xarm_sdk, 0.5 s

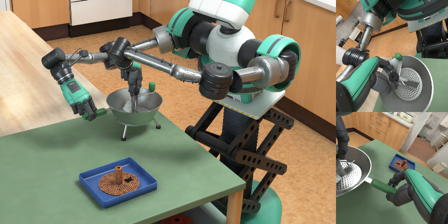R 599 -193 117, -26 5 -96, 17 99 0, 19, tips 15 29 124, 24 62 126, 7 63 125, -10 43 56, -22 42 51. L 415 -165 157, 0 0 -100, 87 49 0, 24, tips 16 -27 124, 24 -68 125, 6 -65 126, -10 -41 57, -22 -41 51. Base. Camera 1641 1142 1034, -65 -60 -47, -69 72 3
right.set_servo_cartesian([599.0, -192.5, 117.1, 179.8, -15.5, 170.3])
right.set_gripper_position(166)
right.move_thumb(14.8, 28.6, 124.2)
right.move_index(24.4, 62.1, 126.2)
right.move_middle(6.7, 62.6, 125.4)
right.move_ring(-9.8, 43.0, 56.0)
right.move_little(-22.0, 41.9, 50.6)
left.set_servo_cartesian([415.4, -165.0, 157.4, -179.8, -0.1, 119.1])
left.set_gripper_position(214)
left.move_thumb(15.6, -27.0, 124.3)
left.move_index(23.6, -67.7, 125.5)
left.move_middle(6.5, -64.6, 125.6)
left.move_ring(-10.3, -41.5, 56.8)
left.move_little(-21.6, -40.8, 51.5)
base.move(0.0, 0.0, 0.0)

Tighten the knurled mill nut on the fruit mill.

right.set_servo_cartesian([598.9, -192.2, 117.3, 179.8, -15.4, 170.4])
right.set_gripper_position(35)
right.move_thumb(16.5, 49.5, 117.3)
right.move_index(22.2, 49.7, 122.1)
right.move_middle(5.8, 54.7, 122.6)
right.move_ring(-10.0, 42.4, 55.8)
right.move_little(-21.7, 41.9, 50.5)
left.set_servo_cartesian([415.5, -163.0, 158.1, -180.2, -0.1, 149.5])
left.set_gripper_position(309)
left.move_thumb(15.3, -19.9, 124.6)
left.move_index(23.7, -74.3, 125.5)
left.move_middle(6.4, -73.3, 125.8)
left.move_ring(-9.3, -40.5, 57.8)
left.move_little(-21.2, -39.8, 52.5)
base.move(0.0, 0.1, 0.0)
